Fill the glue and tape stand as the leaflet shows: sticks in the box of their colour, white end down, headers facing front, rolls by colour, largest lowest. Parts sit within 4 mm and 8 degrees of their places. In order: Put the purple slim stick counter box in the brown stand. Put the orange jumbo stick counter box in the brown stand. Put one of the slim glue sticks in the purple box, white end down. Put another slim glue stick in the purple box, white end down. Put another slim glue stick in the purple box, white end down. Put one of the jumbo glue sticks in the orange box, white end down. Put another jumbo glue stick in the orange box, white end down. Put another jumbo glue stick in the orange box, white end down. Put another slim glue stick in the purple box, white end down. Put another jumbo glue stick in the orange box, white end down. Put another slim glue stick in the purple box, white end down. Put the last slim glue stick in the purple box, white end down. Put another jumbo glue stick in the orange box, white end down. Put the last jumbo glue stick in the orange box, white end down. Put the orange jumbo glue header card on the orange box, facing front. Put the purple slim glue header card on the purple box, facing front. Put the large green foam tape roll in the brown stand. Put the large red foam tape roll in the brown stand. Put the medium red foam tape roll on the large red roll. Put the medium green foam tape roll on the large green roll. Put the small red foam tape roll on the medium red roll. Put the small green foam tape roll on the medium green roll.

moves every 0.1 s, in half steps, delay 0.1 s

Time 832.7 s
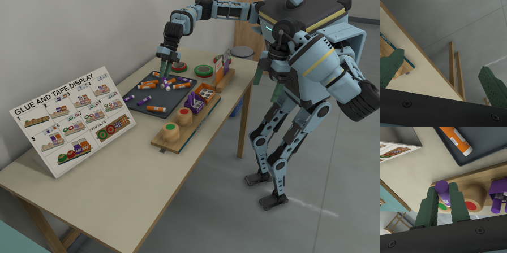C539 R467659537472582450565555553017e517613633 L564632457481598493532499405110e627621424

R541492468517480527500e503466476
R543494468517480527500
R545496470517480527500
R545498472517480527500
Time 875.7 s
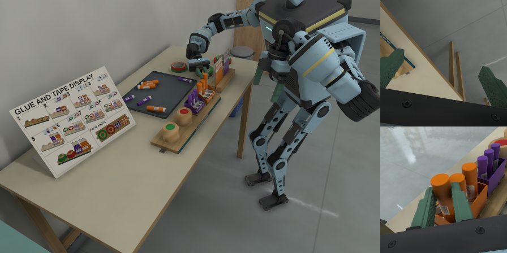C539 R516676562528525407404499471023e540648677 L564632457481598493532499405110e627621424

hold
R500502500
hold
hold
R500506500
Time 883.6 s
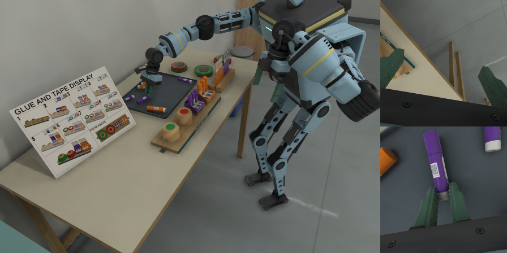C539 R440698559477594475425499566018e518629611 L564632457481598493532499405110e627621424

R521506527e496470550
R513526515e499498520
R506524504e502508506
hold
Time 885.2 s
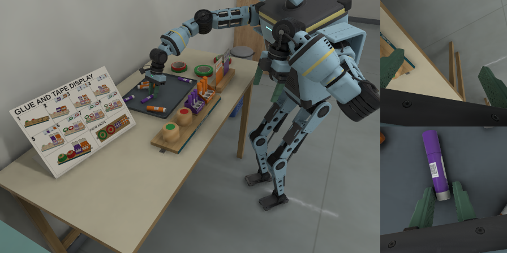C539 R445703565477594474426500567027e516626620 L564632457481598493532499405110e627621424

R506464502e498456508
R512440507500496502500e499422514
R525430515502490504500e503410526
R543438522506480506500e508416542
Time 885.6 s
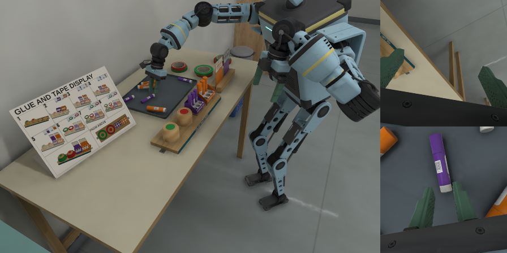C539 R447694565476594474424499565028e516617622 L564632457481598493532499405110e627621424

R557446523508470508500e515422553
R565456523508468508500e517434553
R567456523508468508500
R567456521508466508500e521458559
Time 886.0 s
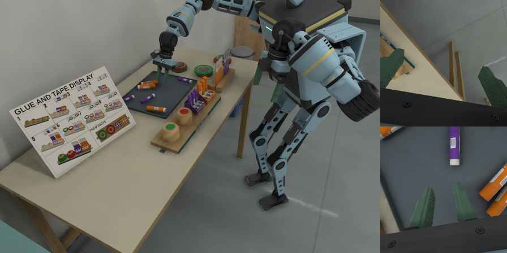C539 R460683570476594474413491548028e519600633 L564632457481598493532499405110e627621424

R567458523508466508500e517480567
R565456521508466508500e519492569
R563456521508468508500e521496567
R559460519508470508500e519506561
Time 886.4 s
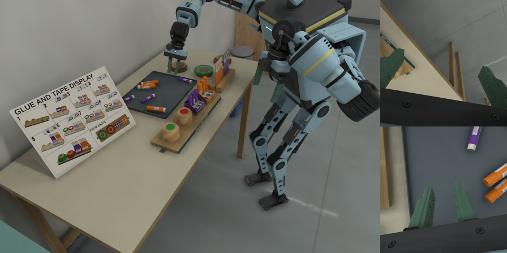C539 R476673575477594474404482523028e524593647 L564632457481598493532499405110e627621424

R551464518506474506500e516506547
R539476514506480504500e513500531
R524480507504486504500
R512492503
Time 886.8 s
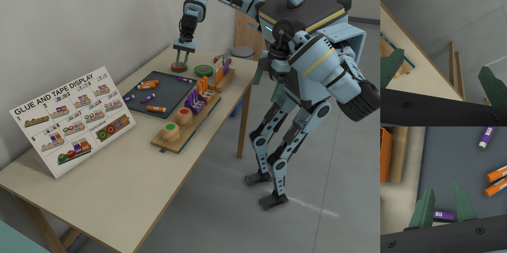C539 R486666578476594474403477505028e528593658 L564632457481598493532499405110e627621424

hold
R500502500
hold
hold
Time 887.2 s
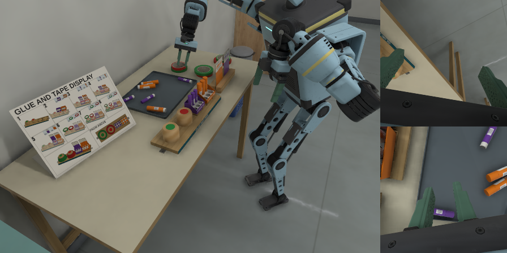C539 R487666579477594475403477503028e529593659 L564632457481598493532499405110e627621424

B501501499
B501503498
B502506496
B504508495
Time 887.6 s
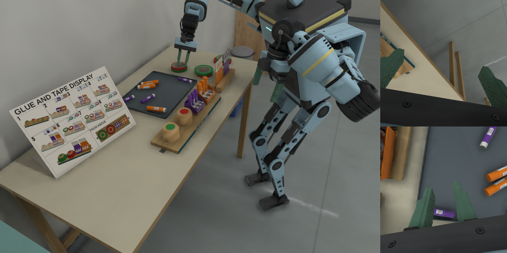C539 R487666578477594475403477504028e529593659 L564632457481598493531499405110e626621423

B505509494
B506511492
B507514490
B507516489
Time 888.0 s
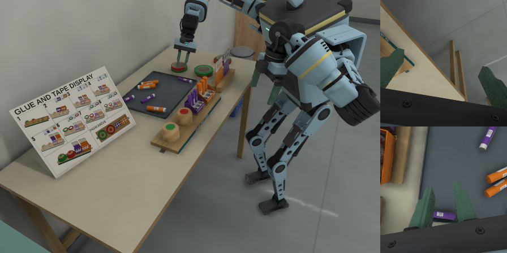C539 R486666577476594475403477506028e530593656 L560632454480598493529499404110e623621419

B508518488
B509519486
B511521485
B512523484
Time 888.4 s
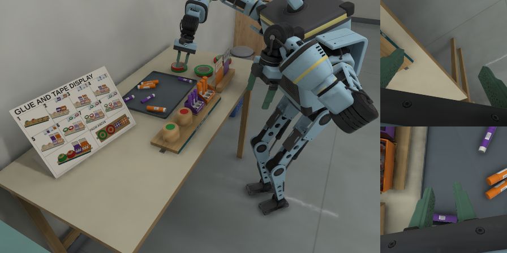C539 R486666573475594476403477510028e532593652 L555632447480598494525499403110e616621411

B512525483
B513527481
B514528480
B515529480
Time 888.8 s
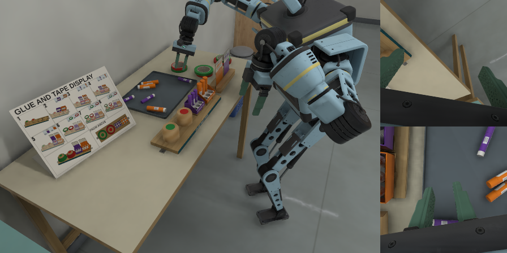C539 R484666569474594478404477515028e535593645 L547632439480598495520499402110e606621400

B515531479
B516532477
B517533476
B517534476
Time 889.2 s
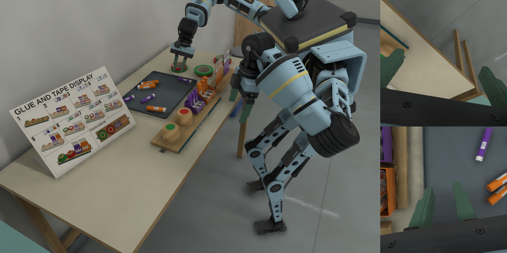C539 R482666563472594479405477521028e538593636 L535632430480598497513499401110e592621387

B518536475
B518537474
B519537474
B519537474
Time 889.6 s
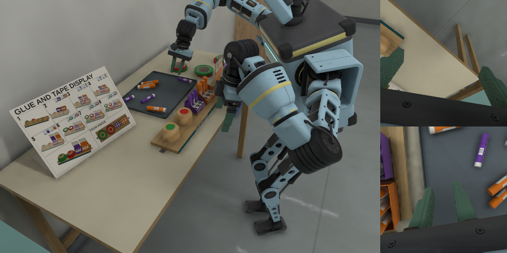C539 R479666557471594482407477529028e541593626 L522632420479598498506499400110e576621373

B519538473
B520539473
B520539473
B520539472
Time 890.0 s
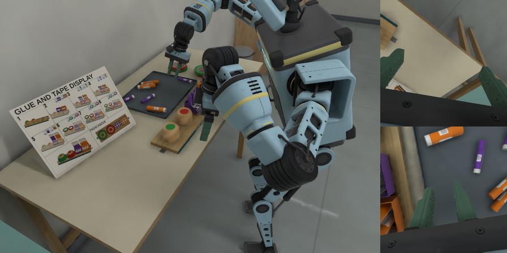C539 R476666551469594484410477536028e542593614 L507632411479598500497499400110e557621359

R500500500 B520540472
B520540472
B520539472
B520539472
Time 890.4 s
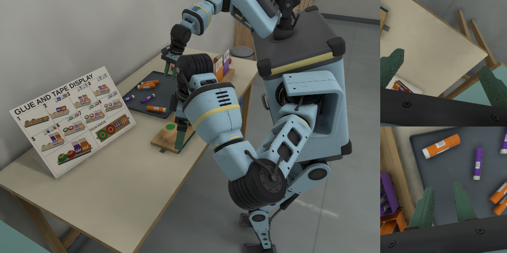C539 R472666545468594487413477544028e543593602 L491632403479598502489499401110e536621347

B519539473
B519538474
B519537474
B519537474
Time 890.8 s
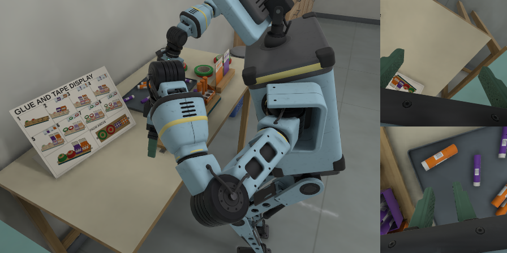C539 R467666540467594490417477551028e543593591 L474632396480598504480499402110e514621337

B518537474
B518536475
B517534476
B517533477
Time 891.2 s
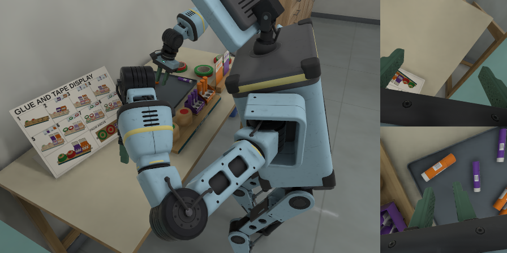C539 R462666535466594492422477557028e542593580 L458632391480598505473499404110e493621329

B516532477
B515531478
B515529479
B514528481
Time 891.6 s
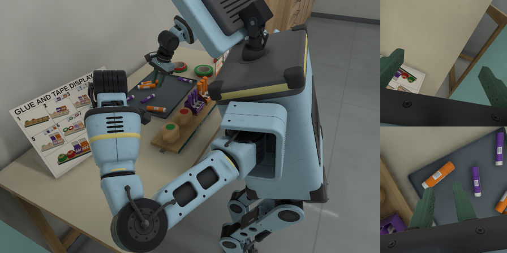C539 R458666531466594495426477563028e541593570 L444632388480598506466499406110e474621323

B513526482
B512525482
B511523483
B510521485
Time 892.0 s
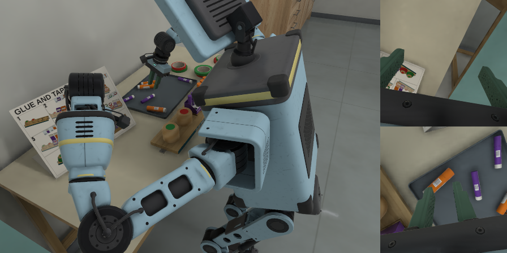C539 R454666528466594496429477567028e539593562 L432632386481598508461499408110e458621320

B510519487
B509518488
B508516489
B506513491
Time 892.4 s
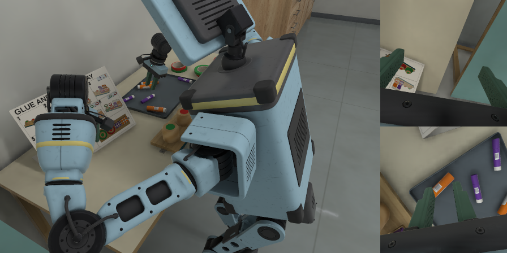C539 R451666526466594498432477570028e538593556 L423632385481598508457499410110e447621318

B505511492
B504509493
B504508495
B503506497
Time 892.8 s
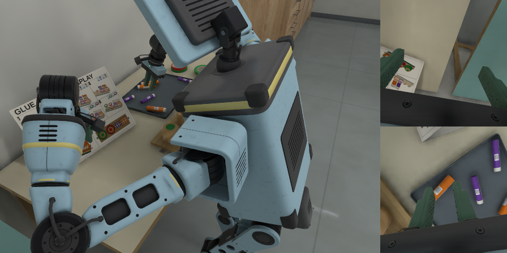C539 R450666525465594499434477571028e537593553 L419632385481598509455499411110e440621317

B502503498
hold
hold
hold
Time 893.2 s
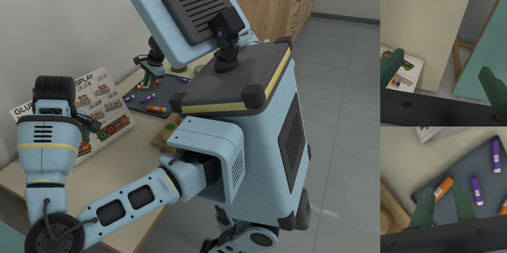C539 R449666525465594499434477571028e536593552 L417632385481598509455499411110e437621317

hold
R509500516502500496503
R522500535504500494500
R533500557504500490500
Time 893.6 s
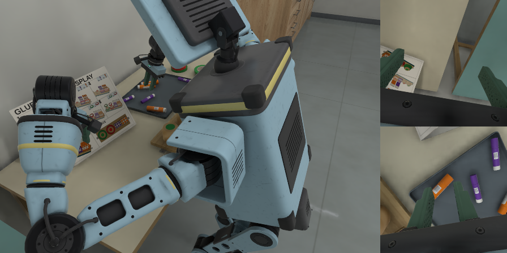C539 R451666527467594500434477571031e537593552 L417632385481598509455500411110e437621317

R537502572505500484500e531522517
R534502586509498478500
R526502591511498473500
R500506578513498469500
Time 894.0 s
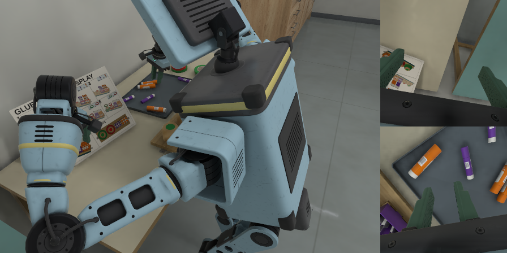C539 R458666544480598504430483569031e542596555 L418632385481598509455499411110e437621317

R473518557512498467500
R449538528513498471500
R436556505511498475500
R432568491509498480500e394558451
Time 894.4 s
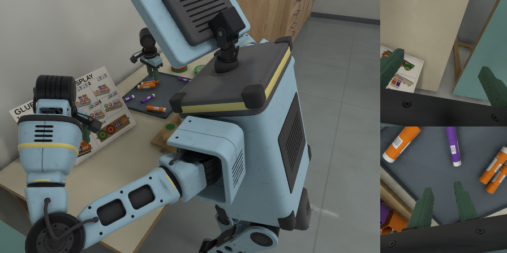C539 R451672555502599512426493567031e527598550 L417632385481598509455499411110e437621317

R435572483507500486500e401568449
R443570481505500488500e415558442
R449560480504498492500
R461544484504498494500
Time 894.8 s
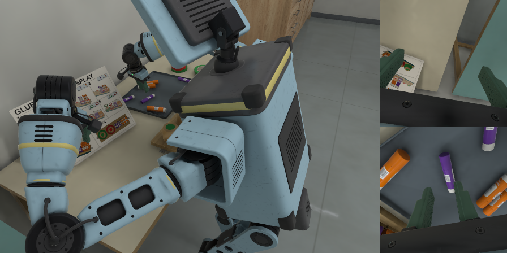C539 R438687552514598516426499567031e505611539 L417632385481598509455499411110e437621317

R475530489
R488516495502500500500
hold
R498500500
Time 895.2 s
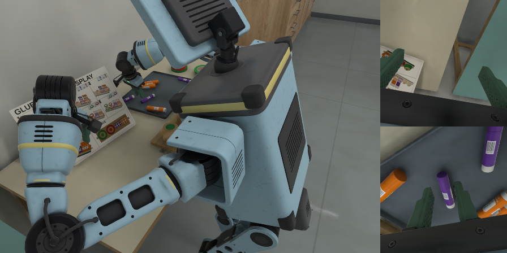C539 R433692550516597518425500567031e498618531 L417632385481598509455499411110e437621317

hold
hold
R508514508
R515526513
R515536513
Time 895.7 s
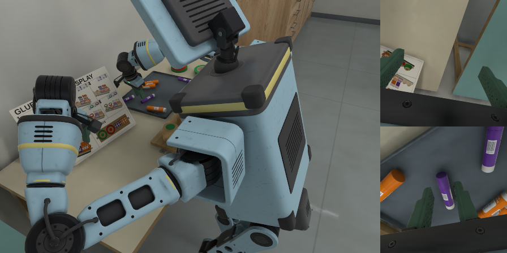C539 R434694551516597518425500567031e498619532 L417632385481598509455499411110e437621317

R508540508498500500500
R504538504
R502530500
R500516500
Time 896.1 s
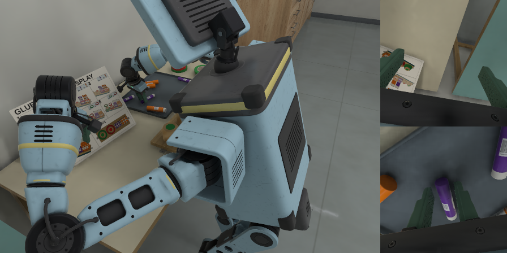C539 R436702553516597517425500567031e499623533 L417632385481598509455499411110e437621317

hold
hold
R500500498500500500496
hold
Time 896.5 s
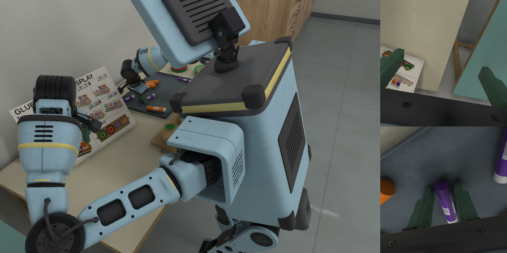C539 R436703553516597517425500567028e499625532 L417632385481598509455499411110e437621317

R500500500500500500496
hold
R500500502500500500496
hold
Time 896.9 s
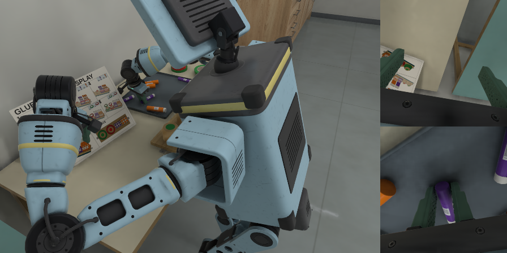C539 R436703553516597517425500567019e499625532 L417632385481598509455499411110e437621317

R500500500500500500496
hold
hold
hold
R500482500
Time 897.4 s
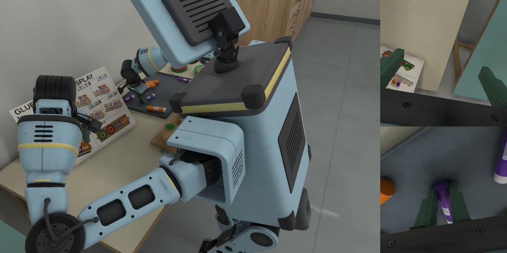C539 R436703553516597517425500567018e499625532 L417632385481598509455499411110e437621317

R500460500
R506438498e513450511
R518426493
R529416487500498500500
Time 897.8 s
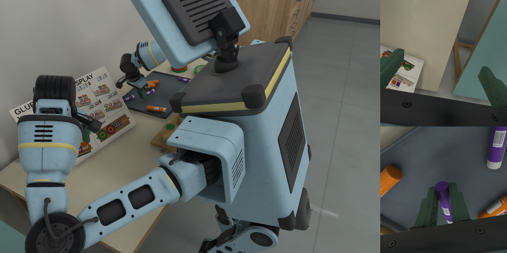C539 R437693553515597518425500566018e500619534 L417632385481598509455499411110e437621317

R543416480
R547412478
R549414478500498498500e551436524
R549414476e551438518
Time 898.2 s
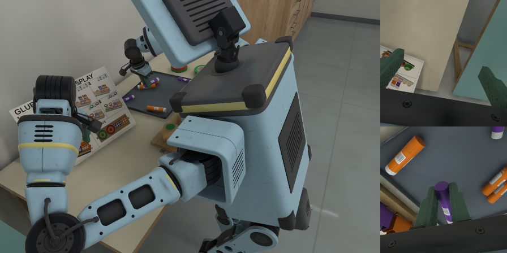C539 R446675548515597518424500565018e510605541 L417632385481598509455499411110e438621316

R547414476e549448516
R543420480498498498500e541458510
R539436482e534464506
R527446487
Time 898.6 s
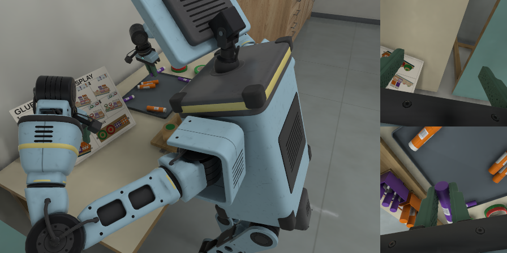C539 R457657543515597518423500564018e521593545 L417632385481598509455499411110e437621317

R520466489
R510484496
R502494500
hold
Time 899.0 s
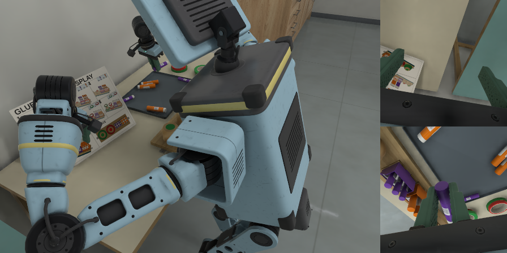C539 R460651541516597517423501564018e526588546 L417632385481598509455499411110e438621316

hold
B500498498
B500494494
B501488488
B501481481
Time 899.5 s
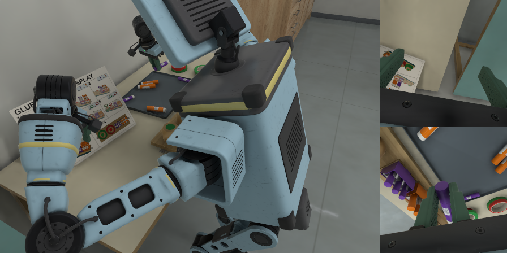C539 R461651542516597517424501564018e527588547 L417632386481598509454500411110e437621318

R500502504500500500500 B501476475
R502502504 B501472471
B501468467
B501466465
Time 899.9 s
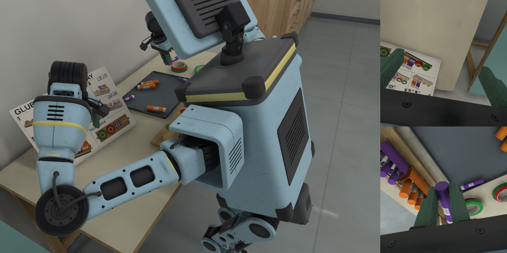C539 R475651557517597516428501570018e540588557 L420632405482598510448500415110e435621335

B501466465
B502467466
B502469467
B501472470
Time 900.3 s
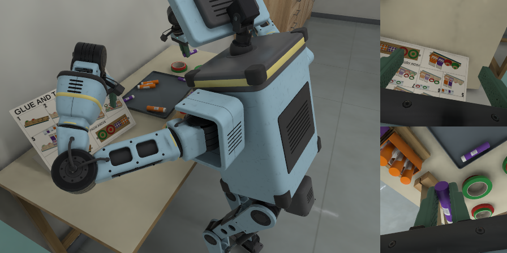C539 R497651578519597514436501577018e562588570 L426632432483598512439499421110e433621361

B501476475
B501481481
B500487487
B500494493
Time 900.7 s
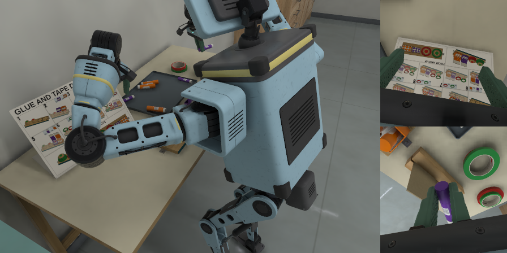C539 R515651591519597513443501582018e579588578 L433632452484598513433499426110e434621380

hold
hold
hold
hold
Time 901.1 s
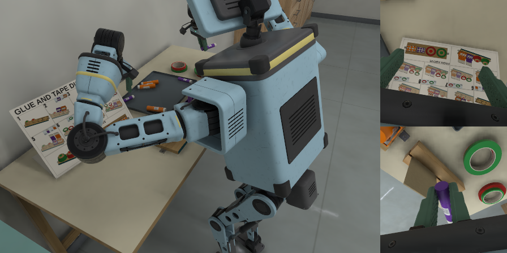C539 R517651592520597513444501583018e581588579 L433632454484598514432499427110e434621383

R502500500500498500500
R500502496498490500500
R498502492494482502500
R498502492492478504500
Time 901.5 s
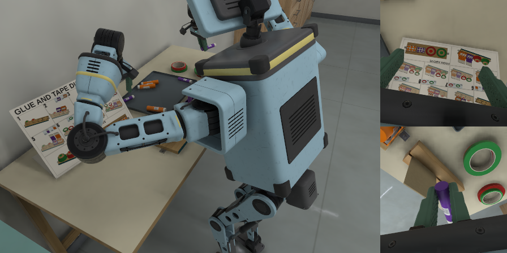C539 R517651592519597513441501581018e581588579 L433632454484598514432499427110e434621382

R498502492492474504500
R497504488492470504500
R497504486492466504500
R497504486492464504500
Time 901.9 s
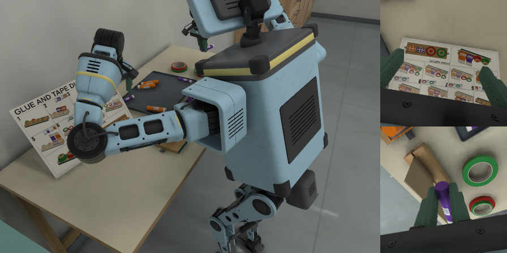C539 R517652590514598511426503567018e584590580 L433632454484598514432499427110e434621383

R497504486492464504500
R497504488492464506500e518502503
R497504488492462506500
R497504486494462506500
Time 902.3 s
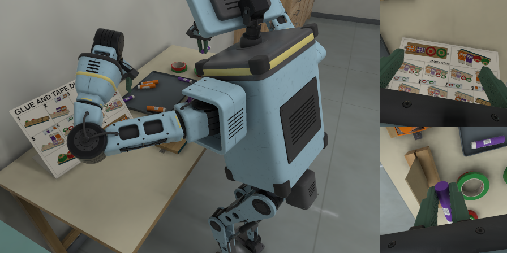C539 R516653587507599508410503544018e588592581 L433632454484598514432499427110e434621382

R497506486494464506500
R497504486496464506500
R497504486496464506500
R497504486496464506500
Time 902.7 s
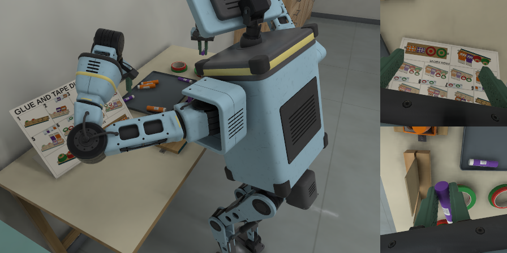C539 R515654584500600506401499516018e591594582 L433632454485598514432499427110e434621382

R497504486496464506500
R497504486498462508500
R497504488498462508500e518502501
R497502486500464508500e514502501
